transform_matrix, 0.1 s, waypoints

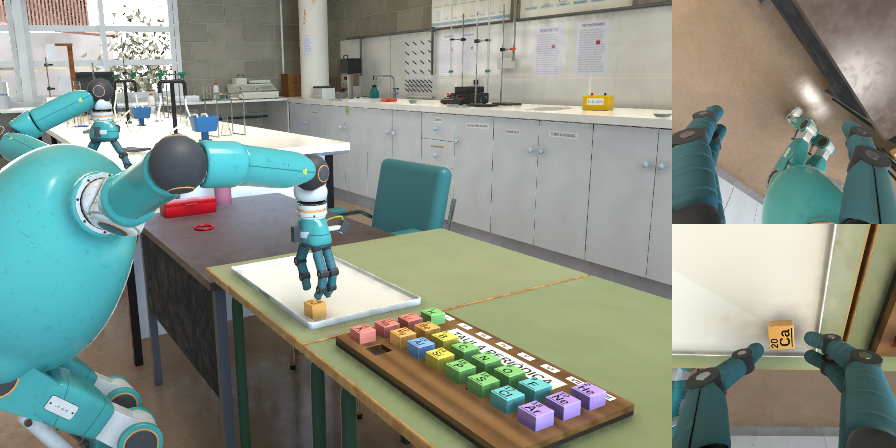R 408 -464 828, 0 -1 -100, 3 -100 1, 45, tips 0 -31 146, 12 30 146, -12 31 146. L 221 462 979, -1 1 -100, 69 -72 -1, 126, tips 0 75 145, 12 -74 147, -12 -74 147. Base. Camera -196 -1556 1251, 50 83 -23, 85 -52 -2
right matrix: 0.999 0.035 0.000 0.408 0.035 -0.999 -0.006 -0.464 0.000 0.006 -1.000 0.828; gripper: 0.045; thumb: 0.000 -0.031 0.146; index: 0.012 0.030 0.146; middle: -0.012 0.031 0.146
left matrix: 0.721 0.692 -0.006 0.221 0.693 -0.721 0.010 0.462 0.002 -0.011 -1.000 0.979; gripper: 0.126; thumb: 0.000 0.075 0.145; index: 0.012 -0.074 0.147; middle: -0.012 -0.074 0.147
base: 0.000 0.000 0.000

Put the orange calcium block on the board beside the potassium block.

right matrix: 0.999 0.042 0.007 0.408 0.042 -0.999 0.004 -0.461 0.007 -0.004 -1.000 0.826; thumb: 0.000 -0.032 0.146; index: 0.012 0.031 0.147; middle: -0.012 0.030 0.147
left matrix: 0.724 0.690 -0.006 0.221 0.690 -0.724 0.014 0.462 0.005 -0.014 -1.000 0.978
